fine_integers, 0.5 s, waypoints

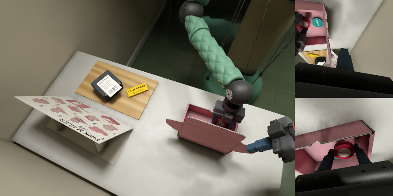R 755 22 867, 26 5 -97, -17 98 0, 55. L 873 110 1080, 40 -45 -80, 91 16 37, 0. Base. Camera 1110 -48 1671, -34 -31 -89, -54 84 -9
75462,2212,86654,-2512,28670,334,5508,87297,10992,108027,17071,18161,-754,0,0,0,0

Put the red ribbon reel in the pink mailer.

75536,2190,81935,-2504,28641,331,5233,87326,10955,108019,17035,18180,-735,41,-31,-4,-2
